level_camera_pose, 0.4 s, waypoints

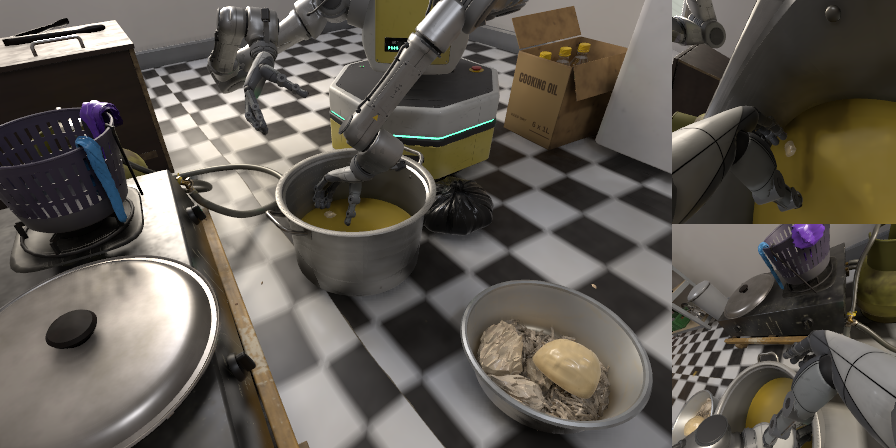R -141 376 919, 65 50 -57, -76 41 -51, 104, tips 9 -10 133, 25 112 135, 7 113 135, -11 113 131. L -31 650 887, -26 94 -22, 64 0 -77, 80, tips 11 -3 134, 25 -100 136, 6 -100 135, -11 -100 131. Camera 742, -3 61 79, 100 5 0
R465594480565550443424541449104t500500500i500500500m500500500r500500500 L492662472474594478564500423080t500500500i500500500m500500500r500500500

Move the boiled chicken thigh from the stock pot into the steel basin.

L494677470474594478564500423081t500501500i501500500
